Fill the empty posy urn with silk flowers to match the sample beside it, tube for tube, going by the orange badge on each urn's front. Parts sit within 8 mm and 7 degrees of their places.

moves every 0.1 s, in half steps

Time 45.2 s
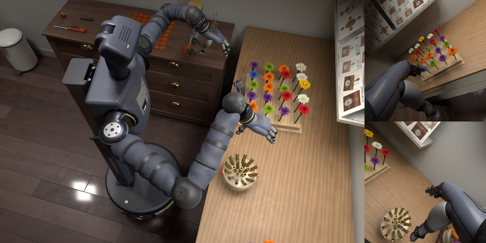C558 R560720371500600500600500491096t515488623i521606624m504606625r487607622l472604602e496705310 L531731487500600500400500509096t515512623i521394624m504394625r487393622l472396602e476723553

hold
R501500494500502500500
R500498484500504500500
R502498466498508502500
R502496446496512504500
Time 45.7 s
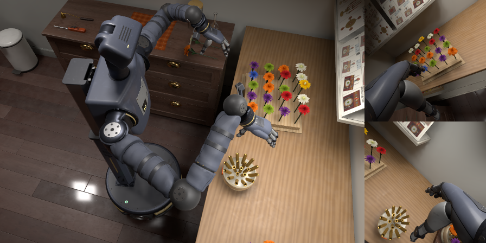C558 R560720366499600499599501487096t515488623i521606624m504606625r487607622l472604602e495705309 L531731487500600500400500509096t515512623i521394624m504394625r487393622l472396602e476723553

R503494422496518504500
R503492400496524504500
R501492383496526504500
R500492375498528504500
R499494371500528504500
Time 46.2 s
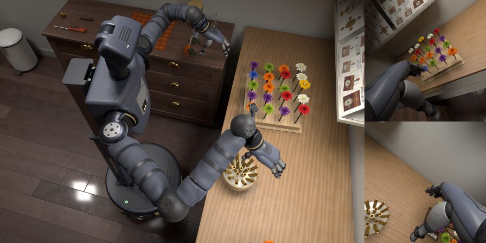C558 R561718341495600497594503467096t515488623i521606624m504606625r487607622l472604602e486704301 L531731487500600500400500509096t515512623i521394624m504394625r487393622l472396602e476723553

R495494371500530502500
R491492370502530500500
R487492370504528500500
R480492371504528500500
R476492372506530501500
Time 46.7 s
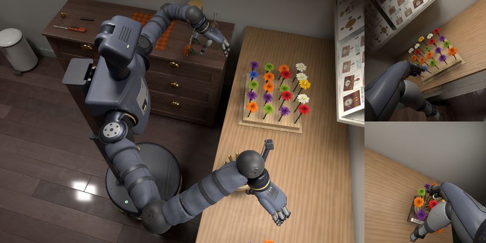C558 R557716303493600502581507441096t515488623i521606624m504606625r487607622l472604602e474705293 L531731487500600500400500509096t515512623i521394624m504394625r487393622l472396602e476723553

R472490374506530501500
R466490375506530501500
R460492377506530501500
R454494378506530499500
R448494387504530498500
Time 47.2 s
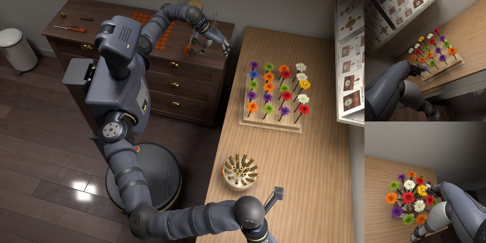C558 R547714270495599511561511422096t515488623i521606624m504606625r487607622l472604602e466704289 L531731487500600500400500509096t515512623i521394624m504394625r487393622l472396602e476723553

R443492401504530500500
R442486425504526502500
R446482448503522506500
R455482469503518508500
R470486484501512506500
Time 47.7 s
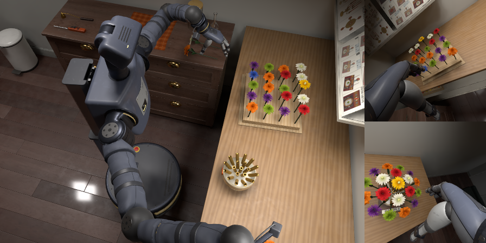C558 R534710254494599516543517411096t515488623i521606624m504606625r487607622l472604602e461703287 L531731487500600500400500509096t515512623i521394624m504394625r487393622l472396602e476723553

R485492494502506504500
hold
hold
hold
R500494500 L500494500
R500482500e500482500 L500482500e500484500
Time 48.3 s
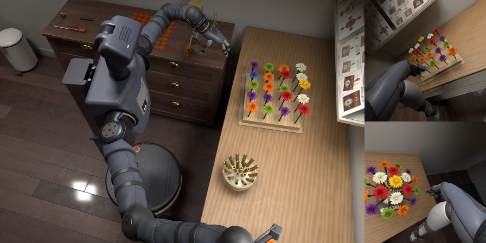C558 R532709253493598516541518411096t515488623i521606624m504606625r487607622l472604602e461702288 L531731487500600500400500509096t515512623i521394624m504394625r487393622l472396602e476723552

R500468502e498466500 L500468500e498464502
R500454502e502458502 L498454500e504460498
R498452500e504458502 L498454502e506464497
R500454500e504458500 L500456500e504462498
R502458500e500458500 L500458500e500458500
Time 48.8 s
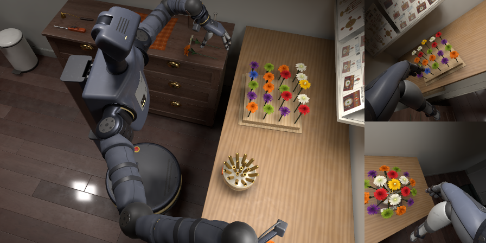C558 R532699254493598516541518411096t515488623i521606624m504606625r487607622l472604602e462691288 L531721487500600500400500509096t515512623i521394624m504394625r487393622l472396602e477713552

R502458500e498456500 L500456500e500456500
R500458500e498456500 L500458500e498456502
R498456500e498458500 L500458500e500456500
R498460500e498460500 L500460500e498456502
R500470500e496466498 L500468500e494462503
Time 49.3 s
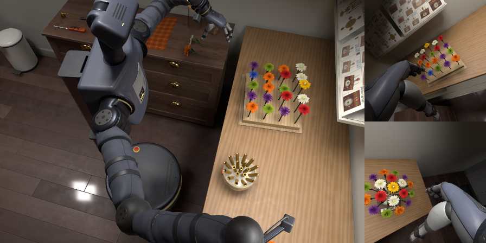C558 R532687254493598516541518411096t515488623i521606624m504606625r487607622l472604602e462680288 L531708487500600500400500509096t515512623i521394624m504394625r487393622l472396602e477701552

R500484500e494480497 Le492474503
hold
hold
L500498500
hold
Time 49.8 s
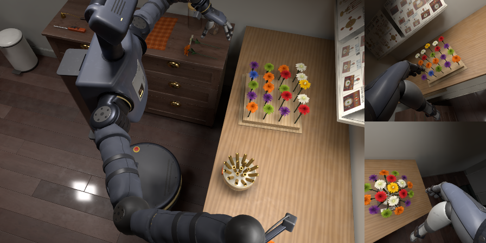C558 R532685253493598516541518411096t515488623i521606624m504606625r487607622l472604602e461677287 L531706487500600500400500509096t515512623i521394624m504394625r487393622l472396602e476698553

hold
hold
Li501500500r500516501l500505502
Li502500500m501500500r500543492l502529507
Li502500500m502500500r502562465l506558491
Lr503548448l507559463
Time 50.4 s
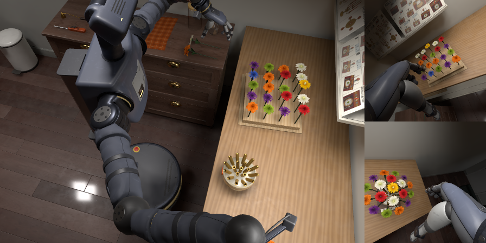C558 R532685253493598516541518411096t515488623i521606624m504606625r487607622l472604602e461677288 L531706487500600500400500509096t515512623i522395624m505394625r487424619l473414608e476698553

Ll505533455
Ll501507468
Ll500499489
Lt500498501i501504501m500502500r500500495l500500495
R502504502498498498500 L502504498498502500500t500489501i501514501m500511500
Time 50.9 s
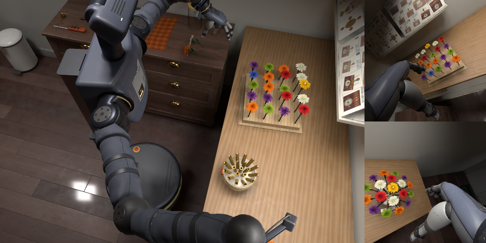C558 R532685253493598516541518411096t515488623i521606624m504606625r487607622l472604602e461677288 L531706487500600500400500509096t515512623i523395625m506394625r490460569l479461562e476698553

R506508505498494496500 L507510495496502500500t500489501i500514501m500512500
R509516511497486494500 L513522491490506501500t500486501i500511500m500512500
R514522522495478489500 L520534484484510500500t500488500i500511500m500512500
R518526540495468487500 L531550475478512501500t500488500i500511500m500512500
R517526562495460489500 L540566468472514501500t500488500i500511500m500512500
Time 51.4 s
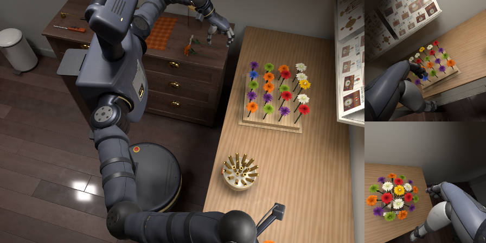C558 R536690258498599512557511418096t515488623i521606624m504606625r487607622l472604602e455681285 L536714483499599489401501516062t515492625i524417626m506414625r490460566l478461560e472700554

R512526586497454492500 L544578463466516498500t500489500i500512500m500512500
R506522607496450496500 L543584457462516496500t500490500i500512500m500512500
R500520621496450498500 L537580454458512495500t500491500i500506500m500511500
R497520629496450498500 L529574455455508493500t500492500i500504500m500505500
R493522632498448500500 L521562458453504489500t500497500m500503500
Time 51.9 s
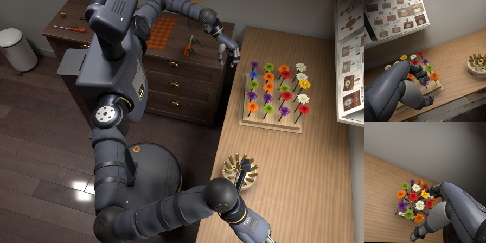C558 R537696283498600507584505447096t515488623i521606624m504606625r487607622l472604602e447685283 L546732471498591459404509526034t515479625i524430626m506430625r490460566l478461560e467707554

R489522634498448500500 L515552459451500486500i500502500
R487520635498448500500 L510542465451496486500t500496499i500504499m500504499r500499499l500500499
R485522635498450500500 L509532473451492486500t500498500i500501500m500501500r500499500
R484522637498450498500e514494504 L508520485455486487500
R482522637498448498500e522494502 L507512491459484487500i500498500r500500501
